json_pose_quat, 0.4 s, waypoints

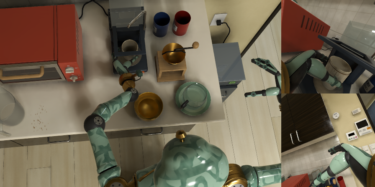R 347 -233 444, 36 91 -22, 89 -26 39, 81, tips 13 -10 103, 18 89 104, 3 90 105. L 620 111 80, 82 -46 -34, -49 -87 0, 68, tips 13 2 106, 17 -81 107, 3 -76 105. Camera 54 140 1309, 30 -5 -95, -9 -100 3
{"right": {"position": [0.347, -0.233, 0.444], "rotation": [0.240, -0.543, -0.561, -0.577], "gripper": 0.081, "thumb": [0.013, -0.010, 0.103], "index": [0.018, 0.089, 0.104], "middle": [0.003, 0.090, 0.105]}, "left": {"position": [0.620, 0.111, 0.080], "rotation": [0.145, 0.791, -0.206, 0.557], "gripper": 0.068, "thumb": [0.013, 0.002, 0.106], "index": [0.017, -0.081, 0.107], "middle": [0.003, -0.076, 0.105]}}

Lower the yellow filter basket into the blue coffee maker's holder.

{"right": {"position": [0.347, -0.232, 0.444], "rotation": [0.239, -0.543, -0.561, -0.577]}, "left": {"position": [0.522, 0.145, 0.099], "rotation": [0.173, 0.771, -0.395, 0.469], "gripper": 0.076, "thumb": [0.013, 0.007, 0.105], "index": [0.017, -0.084, 0.106], "middle": [0.003, -0.085, 0.105]}}
